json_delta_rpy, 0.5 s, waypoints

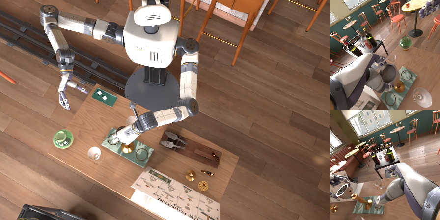R 516 -268 1081, 43 73 -53, 87 -50 0, 96, tips 15 -12 123, 21 106 124, 4 106 125, -13 107 122, -28 104 102. L 623 -6 1033, -18 -19 -97, -72 69 -1, 62, tips 15 -8 125, 24 -85 125, 6 -84 125, -10 -43 56, -22 -42 51. Base. Camera 987 220 2407, -36 -4 -93, -21 98 5

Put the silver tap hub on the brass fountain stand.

{"right": {"position": {"x": -0.3, "y": 0.3, "z": 0.3}, "thumb": {"thumb_x": -0.1, "thumb_y": 0.1, "thumb_z": 0.0}, "ring": {"ring_x": 0.0, "ring_y": -0.1, "ring_z": 0.0}}, "left": {"position": {"x": -0.3, "y": -2.5, "z": -12.9}, "rotation": {"roll": 0.0, "pitch": 0.0, "yaw": -1.0}, "grip": 0.49, "thumb": {"thumb_x": 3.8, "thumb_y": -37.1, "thumb_z": -7.1}, "index": {"index_x": -2.3, "index_y": 22.1, "index_z": -3.0}, "middle": {"middle_x": 0.0, "middle_y": 14.5, "middle_z": -2.9}, "ring": {"ring_x": -0.1, "ring_y": -0.2, "ring_z": -0.1}, "little": {"little_x": 0.3, "little_y": 0.0, "little_z": -0.1}}}
